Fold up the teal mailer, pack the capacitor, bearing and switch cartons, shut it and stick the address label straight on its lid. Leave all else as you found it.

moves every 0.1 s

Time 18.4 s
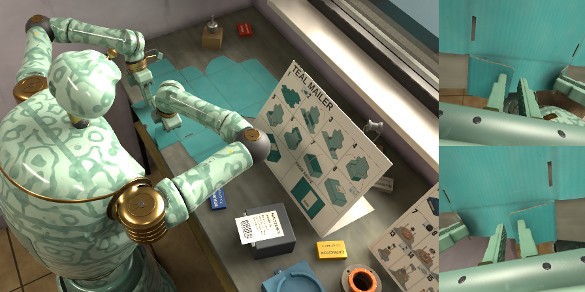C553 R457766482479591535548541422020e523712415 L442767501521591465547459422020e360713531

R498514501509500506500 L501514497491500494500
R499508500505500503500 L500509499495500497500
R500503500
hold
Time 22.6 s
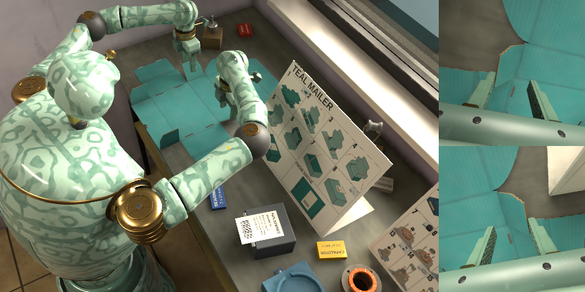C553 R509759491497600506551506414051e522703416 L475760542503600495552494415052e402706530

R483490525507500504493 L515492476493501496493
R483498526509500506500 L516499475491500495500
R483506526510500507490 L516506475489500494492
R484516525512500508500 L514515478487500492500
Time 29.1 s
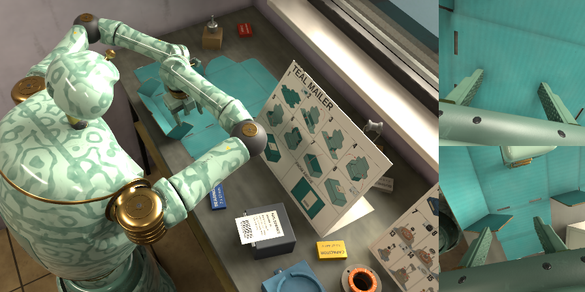C553 R481751477514599508584484552066e520704418 L467775509501600500552499415087e399709531

R524508515
R523512514
R521515513
R516516511
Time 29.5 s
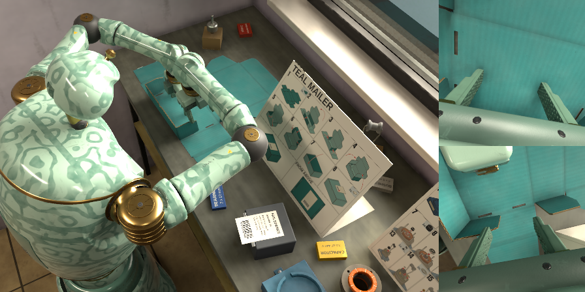C553 R490755482514599508584484552065e521709417 L467775509501600500552499415087e399709531

R511512508
R505497504500500500500
R505483503499500501500
R516478509497500505500
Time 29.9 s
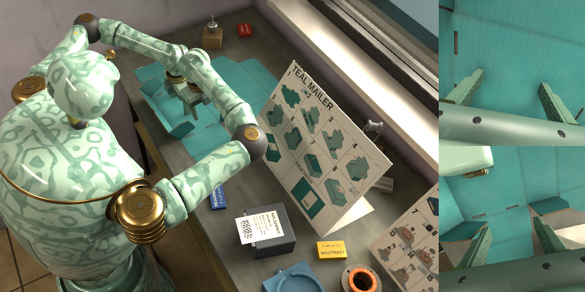C553 R493752484512599507584486552066e521708417 L467775509501600500552499415087e399709531

R528483517495500509503e494497507
R537493524493500511500e487504514
R538504525493500511505
R527515518495500510500
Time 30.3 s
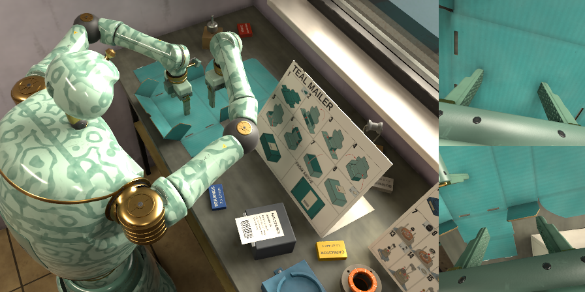C553 R507750493496600497585505553074e516708423 L467775509501600500552499415087e399709531

R513522510496500507500
R503519503498500503500
R497512499
R495508497
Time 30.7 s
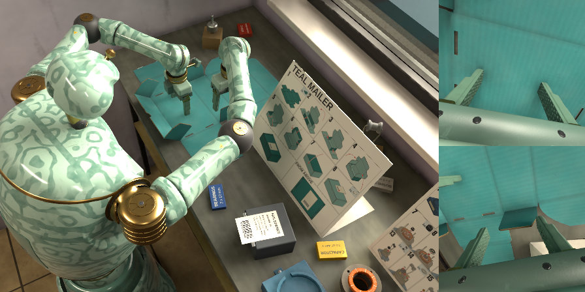C553 R508756494491599494584510553074e513712426 L467775509501600500552499415087e399709531

R494507496
R493502496
R490497494499500501503
R486493492499500503500
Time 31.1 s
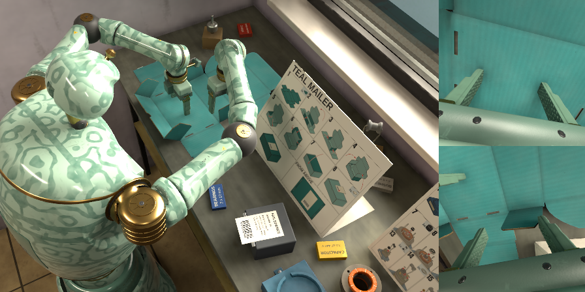C553 R505756492492600495585509552080e515713424 L467775509501600500552499415087e399709531

R483491491498500503505
R480493489498500503500
R479494488498500503504
R478497487498499504500
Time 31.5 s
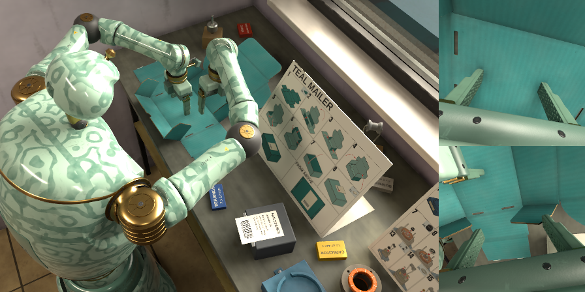C553 R498752487491599494585511552092e517710421 L467775509501600500552499415087e399709531

R479498488497499504505
R478501488497500504500
R478502487497500504505
R479504487497500504500
